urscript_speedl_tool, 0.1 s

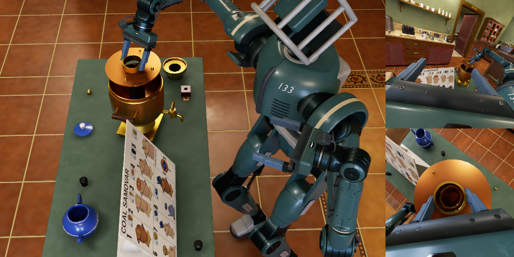R -204 1124 1249, -30 87 -39, -80 -1 60, 71. L 179 905 735, -90 7 43, 43 -3 90, 110. Base. Camera 1462, 0 76 65, 100 0 0

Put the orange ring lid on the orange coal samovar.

speedl(in_tool([-0.024, 0.000, 0.038, -0.05, 0.04, 0.08]), a=5) # right
rq_move(113) # right
speedl(in_tool([0.000, 0.000, 0.000, 0.00, 0.00, 0.00]), a=5) # left
rq_move(0) # left
set_base([0.000, 0.000, 0.00])
